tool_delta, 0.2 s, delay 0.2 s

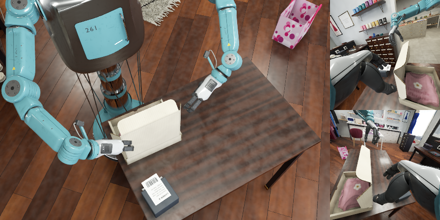R -199 1036 482, 5 86 50, 99 1 -12, 66, tips 15 7 124, 21 88 126, 4 88 125. L 79 1015 653, -49 87 5, 39 17 90, 64, tips 15 -7 124, 22 -87 125, 4 -86 125. Base. Camera 1334, -2 86 52, 100 2 0

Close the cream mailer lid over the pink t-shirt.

R500500500500500500501i500500500m500500500 L488484510482504502501t500500500i500499500m500499500 B500500500
